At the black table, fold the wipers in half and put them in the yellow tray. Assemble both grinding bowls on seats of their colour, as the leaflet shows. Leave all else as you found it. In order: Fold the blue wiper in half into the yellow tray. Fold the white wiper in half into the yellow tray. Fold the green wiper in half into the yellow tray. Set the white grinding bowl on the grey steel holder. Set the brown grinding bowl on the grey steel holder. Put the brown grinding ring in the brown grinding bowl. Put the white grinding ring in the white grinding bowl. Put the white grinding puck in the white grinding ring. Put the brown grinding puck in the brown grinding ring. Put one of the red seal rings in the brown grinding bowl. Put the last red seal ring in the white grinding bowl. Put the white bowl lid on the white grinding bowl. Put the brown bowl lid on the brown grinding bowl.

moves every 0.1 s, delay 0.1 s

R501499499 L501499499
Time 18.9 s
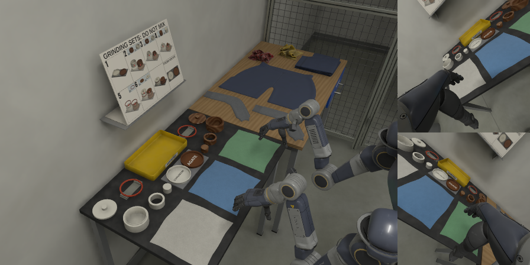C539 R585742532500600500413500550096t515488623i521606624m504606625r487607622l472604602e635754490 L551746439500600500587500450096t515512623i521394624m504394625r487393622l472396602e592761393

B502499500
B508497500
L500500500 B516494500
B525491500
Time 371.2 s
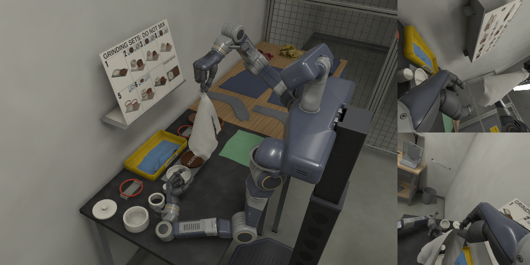C539 R506662514487595473421474444000t515538625i517553626m507545563r490543556l478541551e565674588 L489750487573453551557500418028t515483624i515423626m507456574r490460566l478461559e544768436

hold
hold
hold
hold
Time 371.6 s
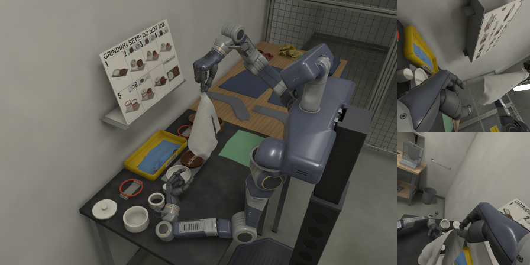C539 R506662514487595473421474444000t515538625i517553626m507545563r490543556l478541551e565674588 L489750487573453551557500418028t515483624i515423626m507456574r490460566l478461559e544768436

hold
hold
hold
hold
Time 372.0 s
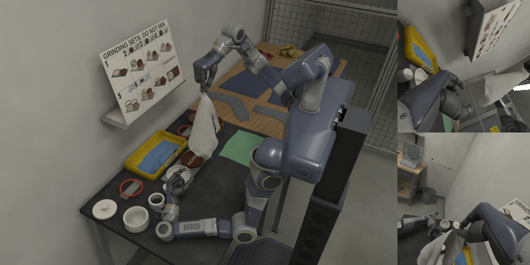C539 R506662514487595473421474444000t515538625i517553626m507545563r490543556l478541551e565674588 L489750487573453551557500418028t515483624i515423626m507456574r490460566l478461559e544768436

hold
hold
L502498502500501500500t500497500i500502500
L504497504500503499500t501492499i501506499m500500499r500500499l501500499
L506496506501505499500t500497500i500502500m499500500r500500501l501500500
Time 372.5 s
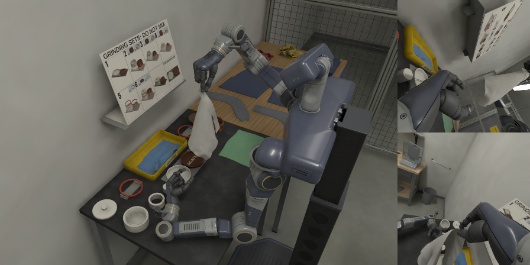C539 R506662514487595473421474444000t515538625i517553626m507545563r490543556l478541551e565674588 L489749488573453550557500418027t515483624i515424626m507456574r490460566l478461559e544768436

L507494507501506499500t500501500r500500501
L508493508501506498500
L509493508501506498500
L510494508502506498500
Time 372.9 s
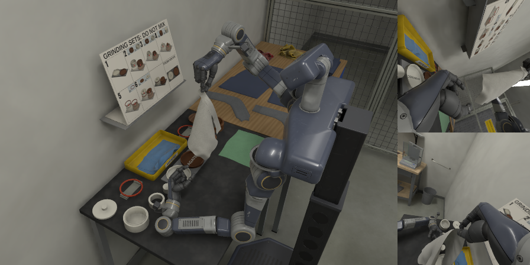C539 R505662514487595473421474444000t515538625i517553626m507545563r490543556l478541551e565674588 L492747490576451543549500413024t515480624i515426626m506456574r490460566l479461559e543767437

L510493508502506498500m501500500
L509493507501505498500
L509493507501505498500
L510493507501504498500
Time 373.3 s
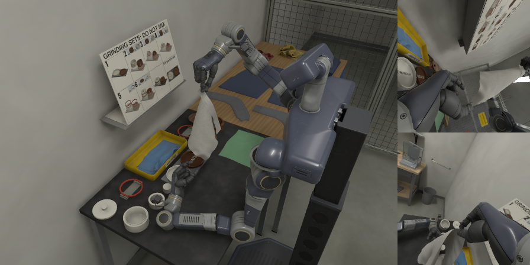C539 R506662514487595473421474444000t515538625i517553626m507545563r490543556l478541551e565674588 L496744494577448535542500409025t515481624i515426626m506456574r490460566l479461559e543767437

L510492506501503498500
L510492505501503497500
L511492505501503498500
L511493504500502498500
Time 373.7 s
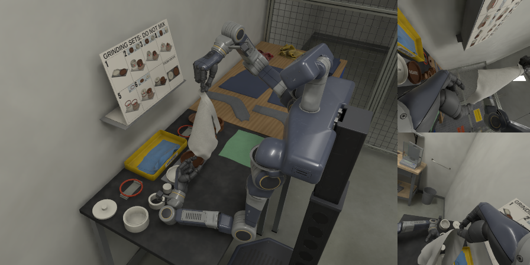C539 R506662514487595473421474444000t515538625i517553626m507545563r490543556l478541551e565674588 L500741496577444530536500407025t515481624i515426626m507456574r490460566l479461559e545768438

L511492504501502498500
L511492504501502498500
L511492503501502497500
L510493502
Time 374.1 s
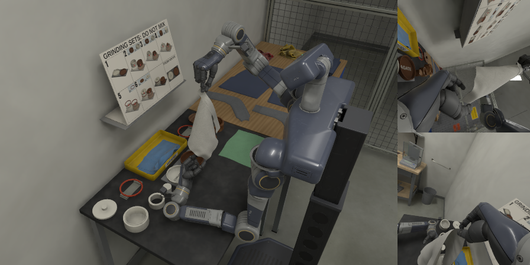C539 R506662514487595473421474444000t515538625i517553626m507545563r490543556l478541551e565674588 L504738498577442527533500406025t515481624i515426626m507456574r490460566l479461559e549768438

L509494502500501498500
L507495501
L506497500501500499500
hold
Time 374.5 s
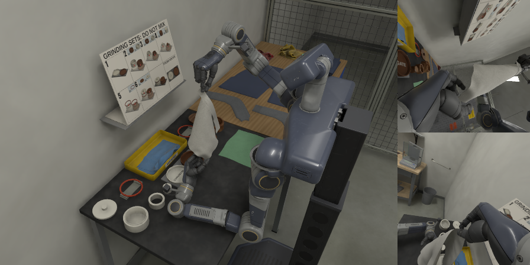C539 R506662514487595473421474444000t515538625i517553626m507545563r490543556l478541551e565674588 L507735499575439525532500405025t515481624i515426626m507456574r490460566l479461559e552769438

hold
hold
L501499500
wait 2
L499499499500501500500t500495500i500505500
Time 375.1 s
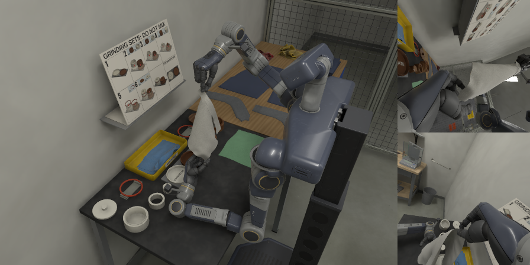C539 R506662514487595473421474444000t515538625i517553626m507545563r490543556l478541551e565674588 L508735499575438525532500405025t515481624i515426626m507456574r490460566l479461559e553769438

L498499499
Li500506500
Lt500496500i500506500
Li500506500
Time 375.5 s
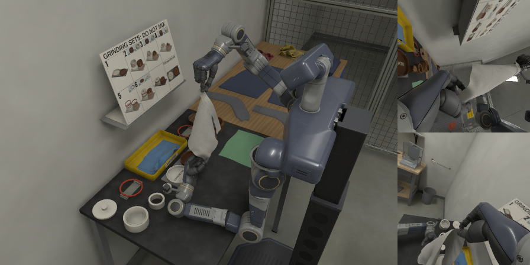C539 R505662514487595473421474444000t515538625i517553626m507545563r490543556l478541551e565674588 L507734499575438524531500405017t515476624i515431626m507456574r490460566l479461559e552769438

Lt500496500i500506500
Lt500496500i500506500
Lt500496500i501506500
Lt500496500i501506500
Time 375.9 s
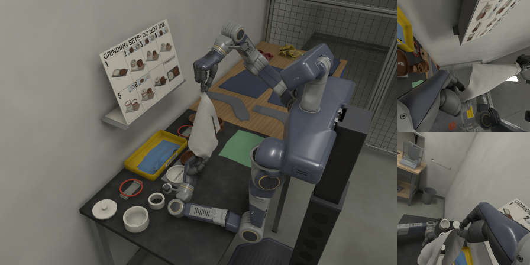C539 R506662514487595473421474444000t515538625i517553626m507545563r490543556l478541551e565674588 L507734499575438524531500405009t515471624i515439626m507456574r490460566l479461559e552769438

Lt500496500i501506500
Lt500496500i501506500
Lt500495500i501506499
Lt500495500i500504499
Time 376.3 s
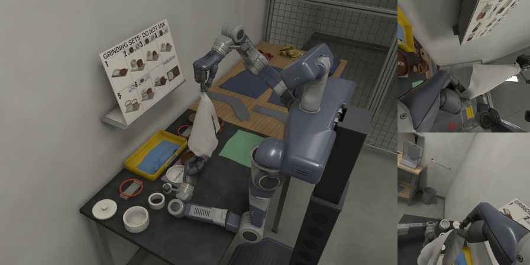C539 R506662514487595473421474444000t515538625i517553626m507545563r490543556l478541551e565674588 L507734499575438524531500405000t515466624i517446626m507456574r490460566l479461559e552769438

Lt500495500i501505498
Lt500495500i500504499
Lt500494500
Lt500493500
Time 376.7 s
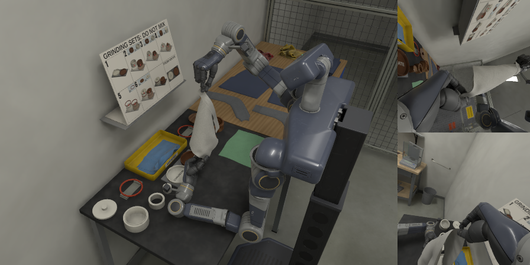C539 R506662514487595473421474444000t515538625i517553626m507545563r490543556l478541551e565674588 L507734499575438524531500405000t515463625i517449626m507456574r490460566l479461559e552769438

Lt500491499
Lt501494498
Lt501489496i502509497m500500498r500500498l500500499
Lt501486495i502513495m500500497r500500497l500500497
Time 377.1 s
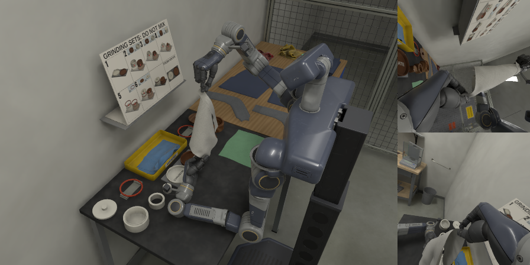C539 R506662514487595473421474444000t515538625i517553626m507545563r490543556l478541551e565674588 L507734499575438524531500405000t515461626i516448626m507456574r490460566l479461559e552769438

Lm500500497r500500497
Lm500500497r500500497l501500497
Lm500500497r500500497
Lm500500497r500500497l501499498
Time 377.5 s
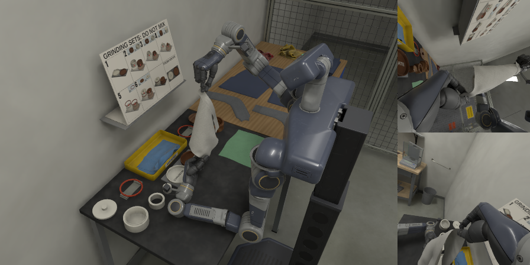C539 R506662514487595473421474444000t515538625i517553626m507545563r490543556l478541551e565674588 L507734499575438524531500405000t515461625i517448626m507456570r490460562l479460556e552769438

Lm500500497r500500497l500500498
Lm500500497l500500498
Lm500500497r500499497l500500498
Lm500500497l500499498
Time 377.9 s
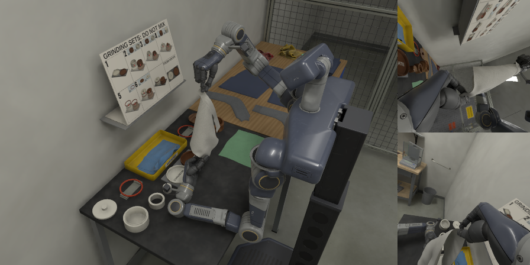C539 R506662514487595473421474444000t515538625i517553626m507545563r490543556l478541551e565674588 L507734499575438525531500405000t515461625i517448626m507456566r491460559l479460553e552769438

Lm500499498
Lm500499498r499499499l500499499
hold
Lr499499499l500499499
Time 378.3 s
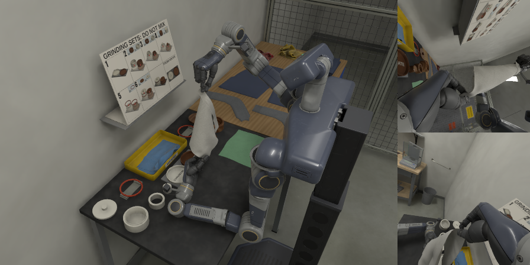C539 R506662514487595473421474444000t515538625i517553626m507545563r490543556l478541551e565674588 L507734499575438525531500405000t515461625i517448626m507455563r490459557l479459551e552769438

Lr500499499
Lr500498499
hold
hold
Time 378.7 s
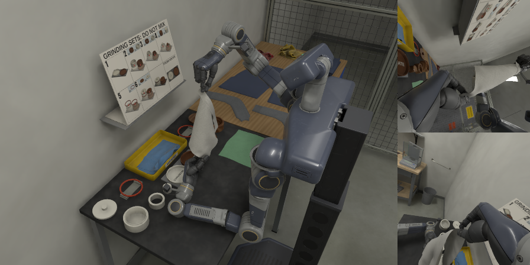C539 R506662514487595473421474444000t515538625i517553626m507545563r490543556l478541551e565674588 L507734499575438525531500405000t515461625i517448626m507455563r490457556l478458551e552769438

hold
hold
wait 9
R502500501500501500500 L499498497499500502500
R504502503500503500500 L497497495498499505500
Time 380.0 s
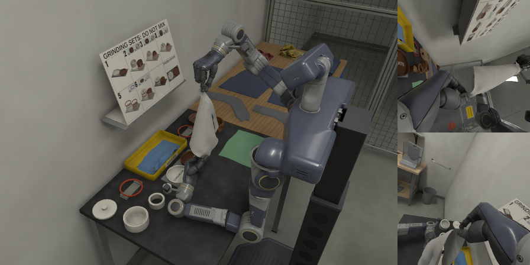C539 R506662514487595473421474444000t515538625i517553626m507545563r490543556l478541551e565674588 L507734499575439525531500405000t515461625i517448626m507455563r490457556l478458551e552769438

R505503505500505500500 L496495493498498507500
R506504507500506500500 L495493492498497509500
R507505508500506500500e512500508 L494492490497497510500
R507506509499506500500 L494492490497497511500
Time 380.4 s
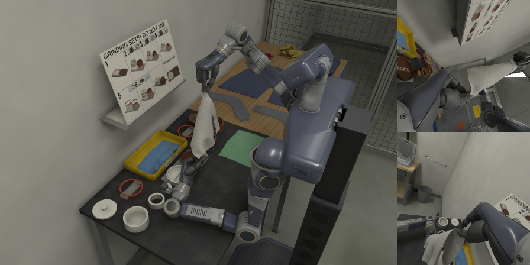C539 R507664517485595474417474451000t515538625i517553626m507545563r490543556l478541551e568675590 L505733496581449529534500406000t515461625i517448626m507455563r490457556l478458551e549768438

R507507509499507499500 L494492490497497511500
R508507509499507499500 L495492491497497511500
R508507509499506499500 L495491492497497511500e486497495
R507508510499506499500 L495490492497497511500
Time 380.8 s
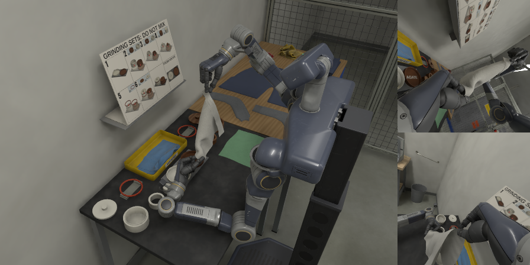C539 R510667521483595474412474460000t515538625i517553626m507545563r490543556l478541551e574676594 L502730492586464535539502408000t515461625i517448626m507455563r490457556l478458551e544767437

R507508510499507499500 L496491493497498511500
R507508509499506500500 L497491495497498511500
R507508510499506500500 L498490496497498511500
R508508510498506499500 L498490497496498511500
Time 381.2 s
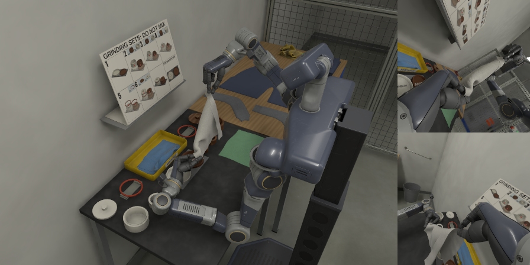C539 R512671526482595474409474469000t515538625i517553626m507545563r490543556l478541551e579679597 L500727490590481540541504409000t515461625i517448626m507455563r490457556l478458551e538766436

R508509510498506499500 L499489498497498511500
R508510511499506500500e516507507 L500490499497499511500
R508510512498506499500 L500489500497499511500
R509510512497505499500 L500488501496498511500
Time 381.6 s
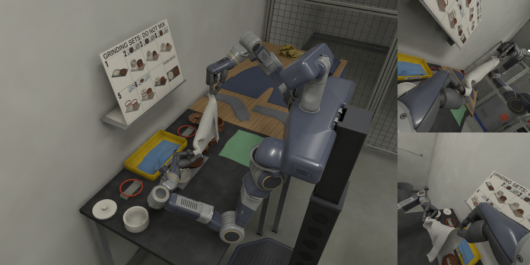C539 R515676531480594473406474479000t515538625i517553626m507545563r490543556l478541551e585682600 L500723490591499543543506410000t515461625i517448626m507455563r490457556l478458551e532764435

R509510513497505499500 L500489500496498511500
R509511513497505499500 L500489500496499511500
R509512513496505499500 L500488500497499511500
R509512514496505499500 L501487500497499511500e484492492
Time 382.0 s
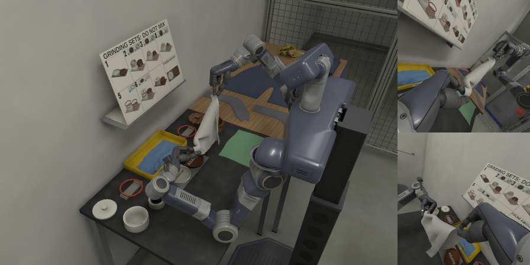C539 R519681536479593470404475488000t515538625i517553626m507545563r490543556l478541551e592688603 L499719490588517544543508410000t515460625i517448626m507455563r490457556l478458551e526762433

R509512514496505499500 L501487500496499510500e483490487
R509513513495505499500 L501487500496499510500e483488486
R509514511495505499500 L500487500497499511500e483487486
R508514511495504499500 L500487500497499511500e483487489
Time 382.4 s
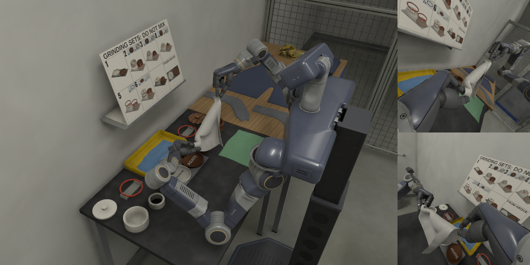C539 R522686543478591465403475497000t515538625i517553626m507545563r490543556l478541551e600697604 L499714490583533544543510410000t515460625i517448626m507455563r490457556l478458551e519757429

R507514511495504499500 L501488500496499511500e483486489
R506514509495504499500 L501488501496499511500e483485487
R505514507495503499500 L500487501497499511500e484485490
R505514505495503499500 L501487500497499511500
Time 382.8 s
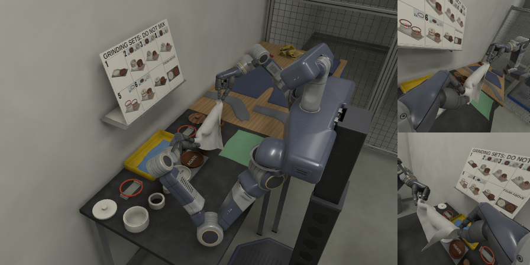C539 R525693547477588459403477505000t515538625i517553626m507545563r490543556l478541551e607706604 L498709491576549543542512410000t514460625i516448626m507455563r490457556l478458551e511751423

R504515504494503500500 L501487500497499511500
R503515503494502500500 L502487502498500510500
R502516503494502500500e512521493 L503487504498500510500e485482493
R502516503494502500500 L503487505497501511500e484478488
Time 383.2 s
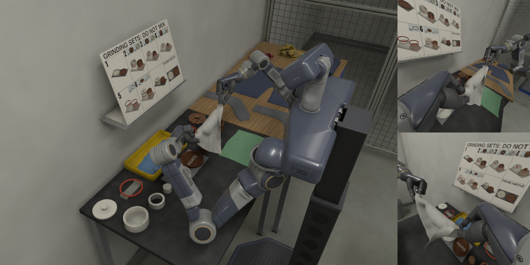C539 R526699549476584452403478511000t515538625i517553626m507545563r490543556l478541551e611716602 L498704492566563541541515410000t514460625i516448626m507455563r490457556l478458551e505744422

R503516502493502501500 L504488505497502511500e484478493
R503517501492502501500 L505488507498502511500
R502518502492502500500 L505487509498502511500
R502518502492502500500 L506487510498503511500
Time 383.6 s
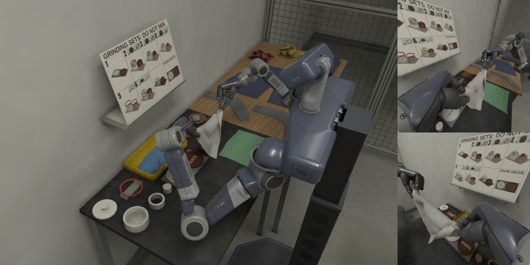C539 R526707549473578443404479516000t515538625i517553626m507545563r490543556l478541551e617727597 L499699495555575536536518408000t514460625i516448626m507455563r490457556l478458551e498735419

R502518502491501501500 L507487511498504511500
R502519502491501501500 L507487511498504511500
R502520502491501501500 L508487512498504511500
R502519502490501501500 L508487512498504511500
